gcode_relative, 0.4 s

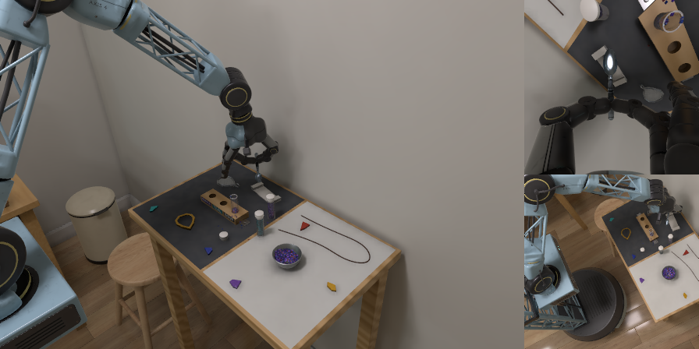R 779 22 124, 30 8 -95, -68 72 -15, 0, tips 0 -12 158, 30 100 174, 0 9 160, -30 100 174. Base. Camera 93 -757 766, 56 62 -55, 72 -70 -5

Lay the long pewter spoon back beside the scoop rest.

G91 G1 X-0.8 Y4.8 Z-8.4 A-2.3 B7.5 C13.4 S0.0
